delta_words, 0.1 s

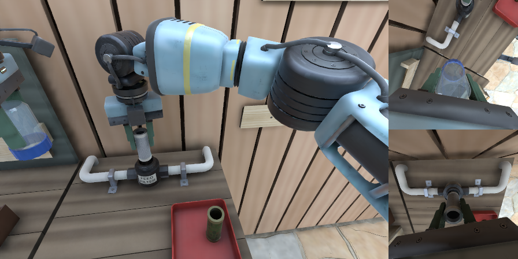R -129 284 349, 0 100 0, 95 0 32, 32. L -312 191 268, 0 100 0, 39 0 -92, 57. Base. Camera 1183, 0 58 82, 100 0 0

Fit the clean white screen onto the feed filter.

R down 11 near 1 tipaway 0 close 1 L right 0 close 10 B500500500
